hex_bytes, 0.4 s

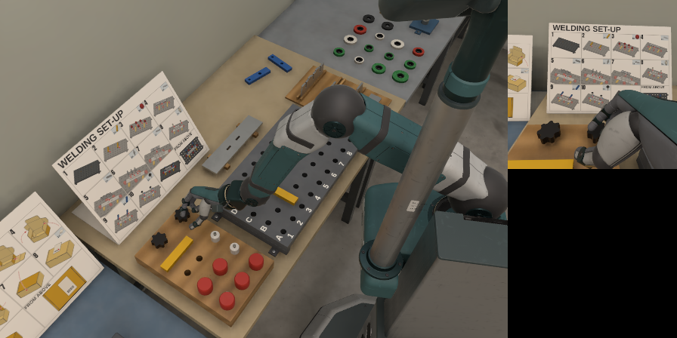R -175 1127 673, -51 78 -36, -58 0 82, 18, tips 15 24 124, 15 70 125, 7 43 74. Base. Camera 2050, 0 80 60, 100 0 0

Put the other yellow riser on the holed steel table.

7FA8077FB800800800CFB800800800800800800800800800C7C864A51
